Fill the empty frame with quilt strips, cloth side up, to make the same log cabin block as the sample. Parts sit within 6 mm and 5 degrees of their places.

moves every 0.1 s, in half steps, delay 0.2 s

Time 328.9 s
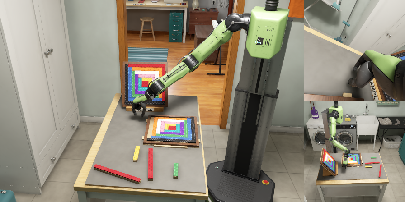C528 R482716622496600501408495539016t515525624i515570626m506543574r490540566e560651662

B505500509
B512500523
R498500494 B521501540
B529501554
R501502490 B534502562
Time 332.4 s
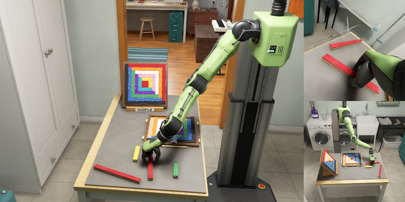C528 R499725524500600498400500500013t515527624i515566625m506543574r490540566e559651586

Rt500501500i500499500
Rt501506498i501494498m500500499r500500499
Rt501513496i502488496m500500497r500500497
Rt501516495i502484495
R502492499m500500497r500500497
R502478499499500503500t501516495i502484494m500500497r500500497
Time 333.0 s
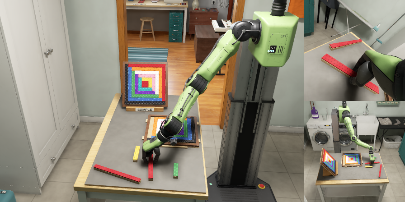C528 R499725524500600498400500500007t515530624i516563625m506543573r490540565e559651586

R502464503498492508500m500500497
R505456511498476516500m500500497r500500497
R510456522496458519500i503485495m500500497r500500497
R517464529494446520500
R526474536495438518500m500500497r500501498
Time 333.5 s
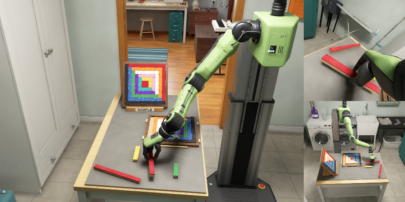C528 R500718525494600497401494492007t515530624i515561625m506543568r490540560e556651594

R535482542497434514500
R541490547500434507500
R544496552503434501500t502516495m500501498r500501499
R549500559508432494500
R551502562512432490500
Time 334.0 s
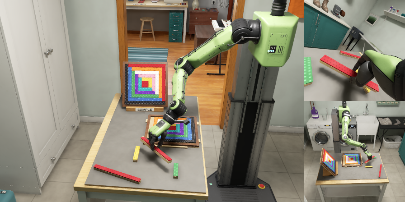C528 R507711535483598487423478439007t515531624i517562625m506544564r490541557e545638623

R551504567519434485500t503516495m500501499r499501499
R552506571523438485500
R552508576526440481500
R550508580527442480500
R543504572524454482500
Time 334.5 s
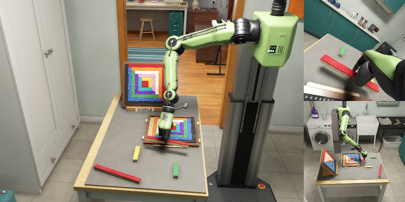C528 R522712552499600495473495404008t516531624i517562625m506545562r489543556e532611627

R530502552519470485500
R514500529511482491500
R502498511
hold
hold
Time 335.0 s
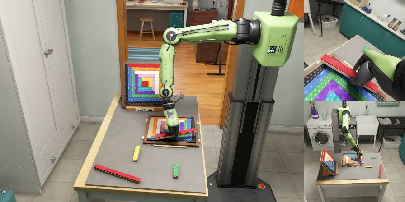C528 R533714569513598515511514402008t516531624i517562625m506545562r489543556e528599618

hold
hold
B499500499
B491500493
B477500481
B462501469
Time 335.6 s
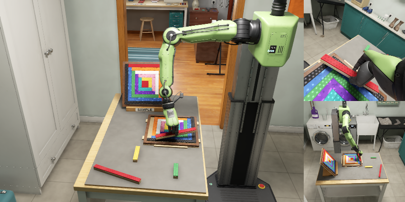C528 R533713570513598516512514402008t516531624i517562625m506545562r489543556e528599618

R500498514 B452502460
B447502457
B448502459
B455502464
B467501474
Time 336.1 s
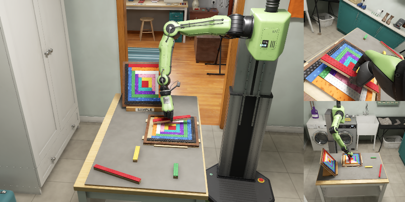C528 R530713611515598513499514401008t516531624i517562625m506545562r489543556e531599654

B483501488
R501500490
R499502488
hold
hold
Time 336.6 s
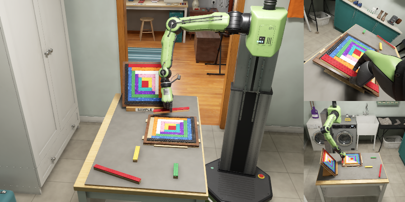C528 R531713631516598512492514401008t516531624i517562625m506545562r489543556e536599679

hold
hold
hold
hold
R500516500488502515500 B500500500
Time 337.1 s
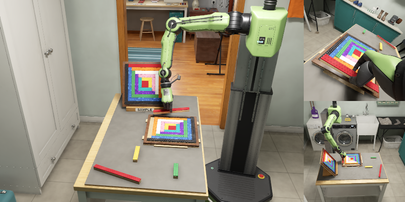C528 R531713630515598512492514401008t516531624i517562625m506545562r489543556e535599678

R501532502477504527500
R503532505477504520500
R503524505481502508500
R503514493485500503500
R503506483489500502500t503516495
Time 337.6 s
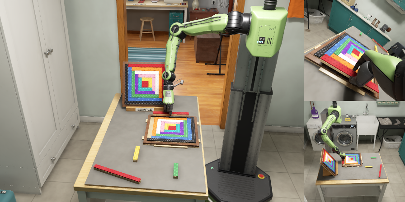C528 R530719630502600498489499401008t516531624i517562625m506545562r489543556e543610691

R502502484494500502500
R501500490494500502500
hold
R503498498
R511498495502500499500
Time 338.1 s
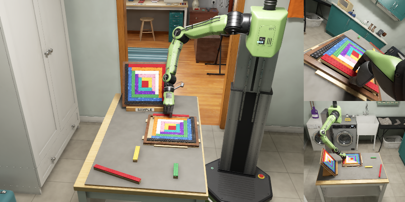C528 R530721627501600490489490401008t516531624i517562625m506545562r489543556e548617695

R517500496
R513500498502500499500
hold
hold
hold
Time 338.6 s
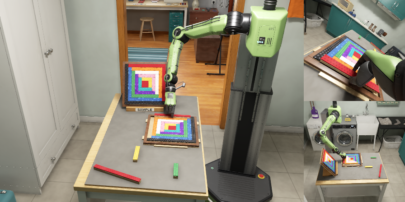C528 R533720627501600491489492401008t516530624i517562625m506545562r489543556e548617695

Rt501508498i500492498
Rt500501500i500500501
Rt500498500i500501500
R500500500t500497500i500502500
Rt500496500i500503499
Ri500503500
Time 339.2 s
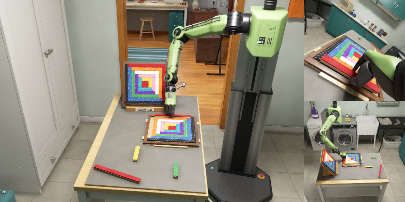C528 R533720627502600491489492401011t516528624i516563626m506545562r489543556e548616695

Ri500504500m500499505r500498504
Ri499503500m500498507r501497506
R499494498504500499500m500499508r501498508
R495482496509498496500i499501500m500500506
R471476488513494506500m500500502r500500504
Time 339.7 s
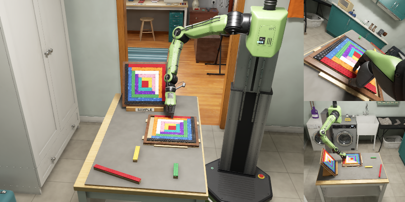C528 R533720627502600492489492401015t515525624i516568625m506544568r490540560e548616695

R432476480512488526500m500500502
R404480477509488539500m500500502
R391482483507496543500
R389486492504506543500m500500502
R388494497501518542500
